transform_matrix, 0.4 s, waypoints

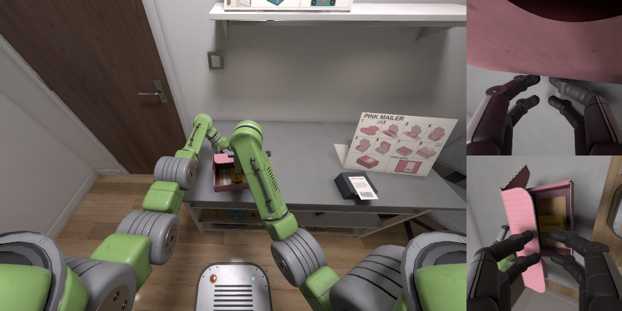R 498 -34 203, 40 0 -92, -92 -2 -40, 22, tips 18 -22 144, 18 16 143, -18 16 143, -18 -14 142. L 649 5 54, -7 -53 -85, -3 85 -53, 11, tips 18 14 146, 18 -14 147, -18 -14 146, -18 14 146. Base. Head 0 50. Camera 111 0 712, 64 0 -77, 0 -100 0
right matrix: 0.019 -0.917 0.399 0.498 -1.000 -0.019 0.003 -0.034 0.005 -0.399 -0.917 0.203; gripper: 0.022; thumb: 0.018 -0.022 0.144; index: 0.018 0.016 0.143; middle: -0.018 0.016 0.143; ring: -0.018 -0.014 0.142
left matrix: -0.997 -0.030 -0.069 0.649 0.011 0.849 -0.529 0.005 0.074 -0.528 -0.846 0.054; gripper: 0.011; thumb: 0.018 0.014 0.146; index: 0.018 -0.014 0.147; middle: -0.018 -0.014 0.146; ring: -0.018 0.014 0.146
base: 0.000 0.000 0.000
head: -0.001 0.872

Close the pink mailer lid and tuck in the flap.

right matrix: 0.019 -0.984 0.177 0.516 -1.000 -0.019 0.001 -0.035 0.002 -0.177 -0.984 0.209; gripper: 0.039; thumb: 0.018 -0.028 0.146; index: 0.018 0.028 0.147; middle: -0.018 0.029 0.147; ring: -0.018 -0.029 0.147
left matrix: -0.999 -0.028 -0.046 0.650 0.001 0.847 -0.531 0.004 0.054 -0.530 -0.846 0.052; gripper: 0.014; thumb: 0.019 0.015 0.146; index: 0.018 -0.016 0.147; middle: -0.018 -0.015 0.147
